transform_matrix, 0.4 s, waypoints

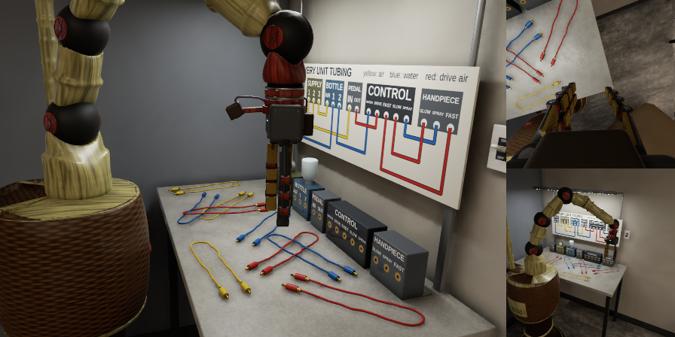R 390 -486 275, 0 0 -100, -28 -96 0, 62. Base. Camera 128 -1084 516, 32 91 -26, 94 -33 2
matrix: 0.959 -0.283 0.002 0.390 -0.283 -0.959 0.002 -0.486 0.002 -0.003 -1.000 0.275; gripper: 0.062
base: 0.000 0.000 0.000

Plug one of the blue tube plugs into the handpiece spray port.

matrix: 0.959 -0.283 0.001 0.390 -0.283 -0.959 0.003 -0.486 0.001 -0.003 -1.000 0.275; gripper: 0.024
